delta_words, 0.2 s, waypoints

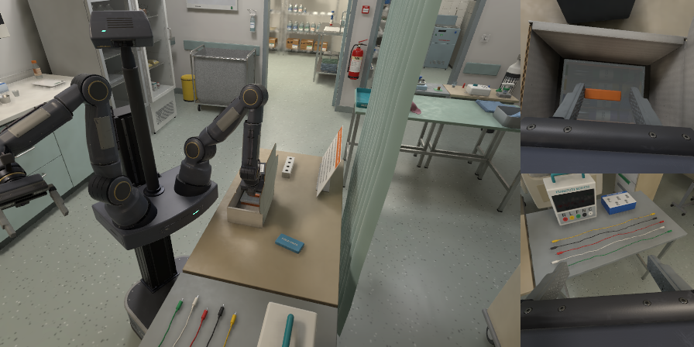R -545 544 593, 65 53 -54, -58 -12 -81, 110. L 3 905 1207, 13 87 48, 97 -1 -24, 62. Base. Camera 1771, 1 55 84, 100 -3 0

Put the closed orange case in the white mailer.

R right 0 L left 1 down 4 away 1 tipaway 0 open 1
